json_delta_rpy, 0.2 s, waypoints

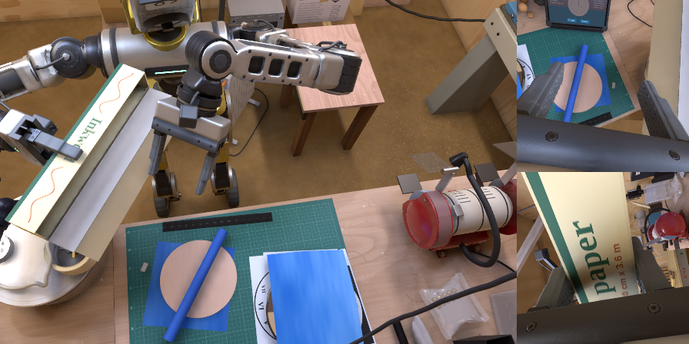R 398 -161 437, 53 85 0, -1 0 -100, 51. L 458 2 450, 59 -37 -72, -53 -84 0, 77. Camera 732 46 1043, -40 14 -90, 18 98 8

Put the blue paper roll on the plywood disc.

{"right": {"position": {"x": 23.1, "y": 39.3, "z": -12.0}, "rotation": {"roll": 0.0, "pitch": 0.1, "yaw": 0.0}, "grip": 0.44}, "left": {"position": {"x": -35.0, "y": -23.7, "z": 22.0}, "rotation": {"roll": 2.1, "pitch": 3.1, "yaw": -1.8}}}
